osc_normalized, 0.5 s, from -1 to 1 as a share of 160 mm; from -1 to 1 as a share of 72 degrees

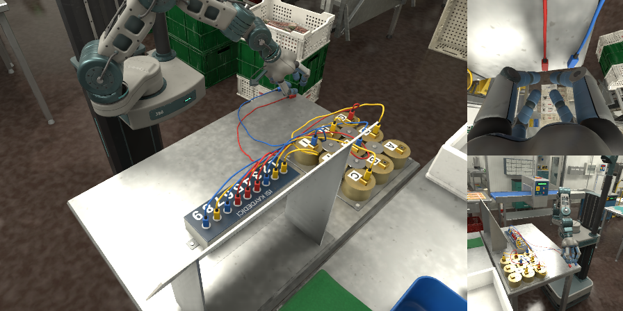R 387 381 55, 15 58 -80, -55 72 42, 32, tips 0 -25 158, 25 0 158, 0 25 157, -25 0 157. Base. Camera 1009 -427 717, -53 46 -71, 66 75 -1

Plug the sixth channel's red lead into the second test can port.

[-0.008, -0.026, -0.167, 0.000, 0.000, 0.000, 0.60, 0.000, 0.000, 0.000, 0.000, 0.000, 0.000, 0.000, 0.000, 0.000, 0.000, 0.000, 0.000, 0.000, 0.000, 0.000]
